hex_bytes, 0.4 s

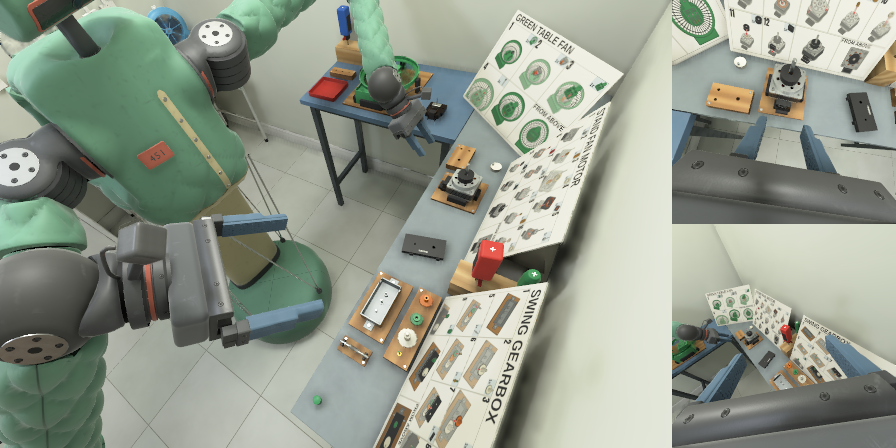R -105 300 162, 81 48 34, 39 0 -92, 110. L 139 673 706, 49 80 -34, -57 0 -82, 48. Camera 824, -15 81 56, 98 18 0

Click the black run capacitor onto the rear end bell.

done
